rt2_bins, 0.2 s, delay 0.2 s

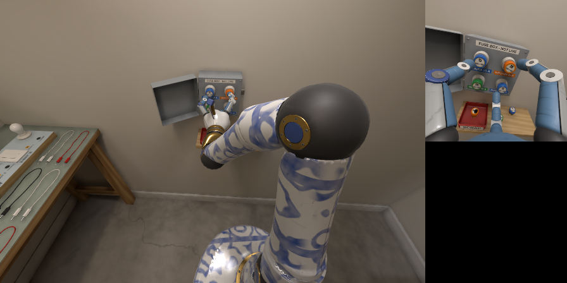R 587 93 280, 99 -14 4, -12 -95 -29, 84, tips 0 -51 146, 43 24 147, -43 26 147. Base. Camera 19 147 677, 68 -4 -73, -5 -100 0

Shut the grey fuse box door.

0 122 151 128 75 131 118 46 128 128 128 128 128 128 128 128 128 128 128 128
